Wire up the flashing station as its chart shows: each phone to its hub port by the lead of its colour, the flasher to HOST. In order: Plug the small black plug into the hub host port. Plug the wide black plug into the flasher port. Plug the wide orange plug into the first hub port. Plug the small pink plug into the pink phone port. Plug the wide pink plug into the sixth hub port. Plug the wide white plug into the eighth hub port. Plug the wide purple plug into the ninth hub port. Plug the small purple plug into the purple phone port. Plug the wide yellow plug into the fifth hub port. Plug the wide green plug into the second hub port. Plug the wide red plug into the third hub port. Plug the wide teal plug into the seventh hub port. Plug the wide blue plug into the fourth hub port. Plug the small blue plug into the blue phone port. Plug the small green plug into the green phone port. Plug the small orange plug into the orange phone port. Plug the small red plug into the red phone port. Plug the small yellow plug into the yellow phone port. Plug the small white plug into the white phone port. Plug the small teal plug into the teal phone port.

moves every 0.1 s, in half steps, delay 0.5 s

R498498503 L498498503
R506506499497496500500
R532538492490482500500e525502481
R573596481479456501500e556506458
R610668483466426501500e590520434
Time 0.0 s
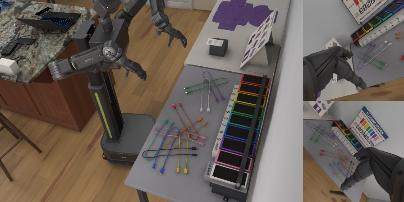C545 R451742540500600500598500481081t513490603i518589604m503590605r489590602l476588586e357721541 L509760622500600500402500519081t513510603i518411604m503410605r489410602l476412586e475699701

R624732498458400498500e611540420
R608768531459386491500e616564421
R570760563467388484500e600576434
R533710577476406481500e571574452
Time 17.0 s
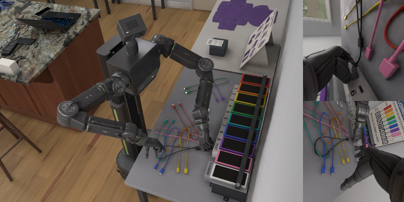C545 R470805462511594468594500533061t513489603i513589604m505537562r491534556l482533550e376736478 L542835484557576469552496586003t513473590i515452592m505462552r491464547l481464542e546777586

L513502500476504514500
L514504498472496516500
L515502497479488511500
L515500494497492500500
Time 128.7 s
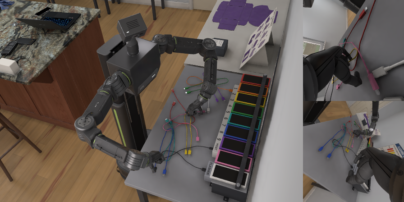C545 R474791435531594486540500592015t514520590i514559592m505536563r492534555l482533550e396748465 L527837546503593463600500508025t514487590i513434591m505463563r492466556l482467550e556776632

L490430480e509470482
L489428479e509468482
L489428481
L491446485
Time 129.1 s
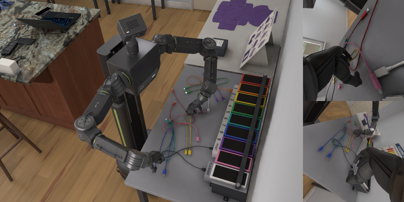C545 R474791435531594486540500592015t514520590i514559592m505536563r492534555l482533550e396748465 L527834546503593463600500508025t514487590i513434591m505463563r492466556l482467550e556773632

hold
hold
L499496502
hold
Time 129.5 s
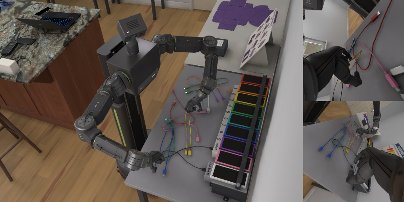C545 R474791435531594486540500592015t514520590i514559592m505536563r492534555l482533550e396748465 L525823542503593463600500508025t514487590i513434591m505463563r492466556l482467550e558768629

hold
hold
hold
hold
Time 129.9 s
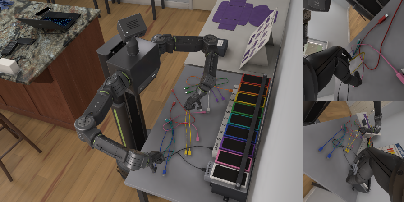C545 R474791435531594486540500592015t514520590i514559592m505536563r492534555l482533550e396748465 L524818540503593463600500508025t514487590i513434591m505463563r492466556l482467550e558767628

hold
hold
hold
hold
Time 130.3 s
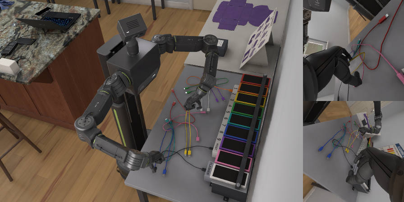C545 R474791435531594486540500592015t514520590i514559592m505536563r492534555l482533550e396748465 L524818540503593463600500508025t514487590i513434591m505463563r492466556l482467550e558767628

hold
hold
hold
hold
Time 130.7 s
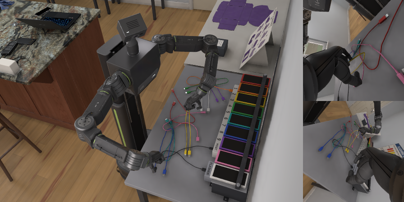C545 R474791435531594486540500592015t514520590i514559592m505536563r492534555l482533550e396748465 L524818540503593463600500508025t514487590i513434591m505463563r492466556l482467550e558767628

hold
hold
hold
hold
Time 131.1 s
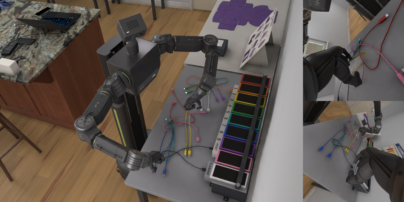C545 R474791435531594486540500592015t514520590i514559592m505536563r492534555l482533550e396748465 L524818540503593463600500508025t514487590i513434591m505463563r492466556l482467550e558767628

hold
hold
Lt500498500i500502500
Lt500496500i501505500
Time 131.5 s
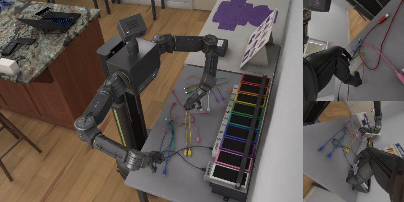C545 R474791435531594486540500592015t514520590i514559592m505536563r492534555l482533550e396748465 L524818540503593463600500508025t514487590i513434591m505463563r492466556l482467550e558767628

hold
Lt500497500i501505500
Lt500498500i500505500
Li500505500
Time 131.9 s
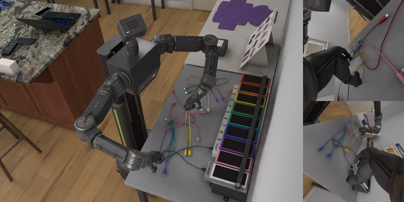C545 R474791435531594486540500592015t514520590i514559592m505536563r492534555l482533550e396748465 L524818540503593463600500508025t514487590i513434591m505463563r492466556l482467550e558767628

Lt500498500i500505500
Lt501497500i501505500
Lt501496500i501505500
Lt501496500i501505500
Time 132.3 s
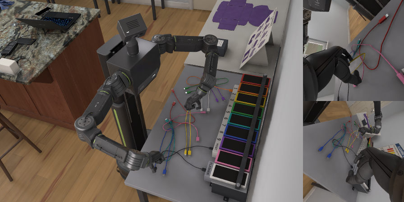C545 R474791435531594486540500592015t514520590i514559592m505536563r492534555l482533550e396748465 L524818540503593463600500508018t514483590i514440592m505463563r492466556l482467550e558767628

Lt500496500i500505500
Lt500496500i500505500
Lt500496500i500505500
Lt500496500i501505500
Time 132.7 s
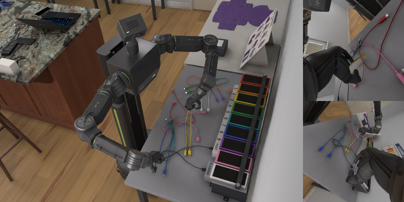C545 R474791435531594486540500592015t514520590i514559592m505536563r492534555l482533550e396748465 L524818540503593463600500508013t514480591i515446592m505463563r492466556l482467550e558767628

Lt500497500i501505500
Lt500496500i501505499
Lt500496500i501505499
Lt500495500i500504498
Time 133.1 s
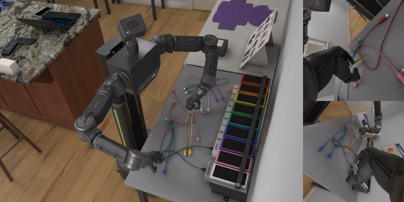C545 R474791435531594486540500592015t514520590i514559592m505536563r492534555l482533550e396748465 L524818540503593463600500508005t515475591i515452592m505463563r492466556l482467550e558767628

Lt500495499
Lt500495499
Lt501495497i501505496
Lt502485491i503514489m500500498r500500498l500500498
